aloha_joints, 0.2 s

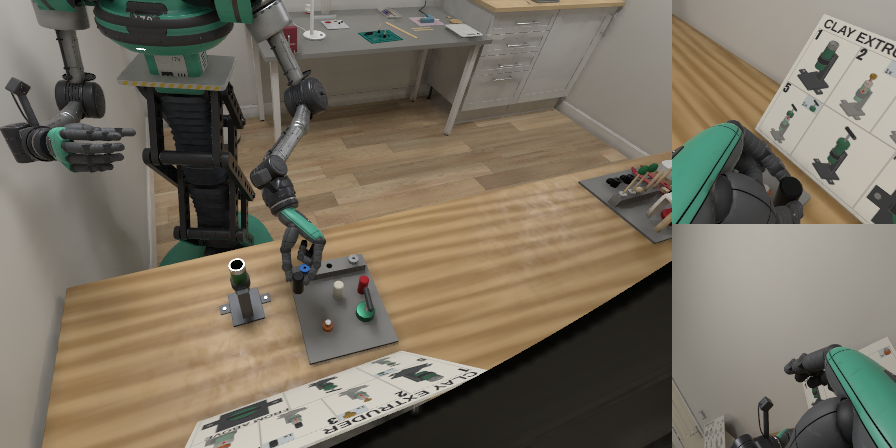R joints 10 5 -12 101 99 -56 -8, 433 48 353, -27 96 -5, 86 27 43, 96, tips 15 -12 123, 21 106 124, 4 106 125, -13 107 122, -28 104 102. L joints 12 31 -14 92 -15 -57 123, 590 374 154, 75 -15 -65, -20 -98 1, 8, tips 15 -32 124, 15 -65 125, 7 -45 63, -10 -43 56, -22 -41 51. Torso joints 386. Camera 995 408 737, -69 5 -73, 1 100 7
[0.205, 0.540, -0.253, 1.605, -0.261, -0.999, 2.140, 0.08, 0.015, -0.032, 0.124, 0.015, -0.065, 0.125, 0.007, -0.045, 0.063, -0.010, -0.043, 0.056, -0.022, -0.041, 0.051, 0.179, 0.081, -0.215, 1.757, 1.736, -0.985, -0.143, 1.00, 0.015, -0.012, 0.123, 0.021, 0.106, 0.124, 0.004, 0.106, 0.125, -0.013, 0.107, 0.122, -0.028, 0.104, 0.102, 0.386]

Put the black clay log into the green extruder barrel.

[0.118, 0.532, -0.262, 1.811, -0.302, -1.142, 2.151, 0.00, 0.016, -0.046, 0.120, 0.017, -0.051, 0.121, 0.007, -0.045, 0.063, -0.010, -0.044, 0.056, -0.021, -0.040, 0.052, 0.178, 0.081, -0.215, 1.759, 1.735, -0.984, -0.141, 1.00, 0.015, -0.012, 0.123, 0.021, 0.106, 0.124, 0.004, 0.106, 0.125, -0.013, 0.107, 0.122, -0.028, 0.104, 0.102, 0.386]
